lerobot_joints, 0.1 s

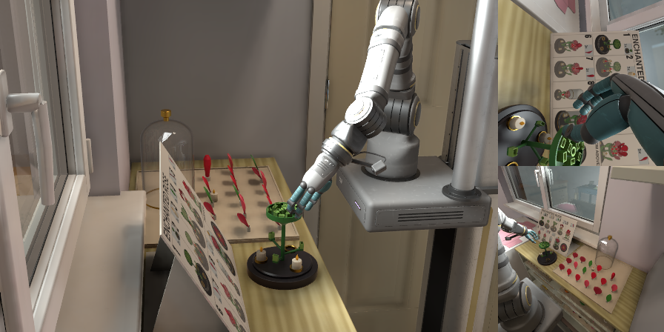R joints -57 14 4 112 -61 35 56, 366 347 171, 28 -28 -92, 74 67 2, 27, tips 13 20 105, 18 59 106, 3 60 105. Torso joints 587. Base. Camera 625 1455 711, -13 -92 -37, -99 13 1
{"j1.pos": -56.5, "j2.pos": 14.0, "j3.pos": 3.7, "j4.pos": 112.4, "j5.pos": -60.5, "j6.pos": 34.8, "j7.pos": 55.9, "grip.pos": 34, "thumb_x.pos": 12.7, "thumb_y.pos": 19.7, "thumb_z.pos": 105.0, "index_x.pos": 17.5, "index_y.pos": 59.2, "index_z.pos": 105.9, "middle_x.pos": 3.2, "middle_y.pos": 59.6, "middle_z.pos": 105.4, "t1.pos": 587.0, "forward.pos": 0.0, "left.pos": 0.0, "turn_left.pos": 0.0}

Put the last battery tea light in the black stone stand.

{"j1.pos": -44.4, "j2.pos": 8.6, "j3.pos": 3.2, "j4.pos": 112.2, "j5.pos": -45.3, "j6.pos": 25.9, "j7.pos": 28.0, "grip.pos": 34, "thumb_x.pos": 12.8, "thumb_y.pos": 19.5, "thumb_z.pos": 105.0, "index_x.pos": 17.5, "index_y.pos": 59.3, "index_z.pos": 105.8, "middle_x.pos": 3.2, "middle_y.pos": 59.7, "middle_z.pos": 105.3, "t1.pos": 587.0, "forward.pos": -0.1, "left.pos": -0.1, "turn_left.pos": 0.0}
